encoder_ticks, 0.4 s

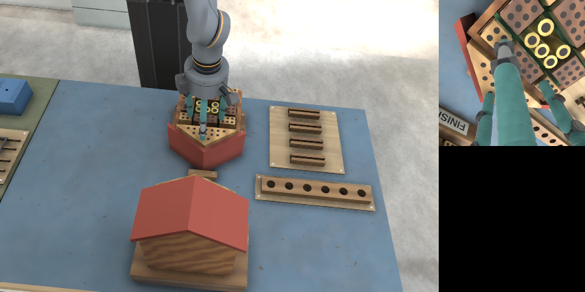R joints 2 -36 56 83 -12 48 111, 580 240 932, 0 0 -100, -100 1 0, 84. Torso joints 873. Base. Camera 1179 281 1666, -58 0 -81, -8 100 6
2067,1644,2689,2987,1909,2593,3316,84,873,0,0,2048

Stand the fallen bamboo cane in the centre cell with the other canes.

2068,1608,2647,3031,1909,2590,3248,46,873,0,0,2048
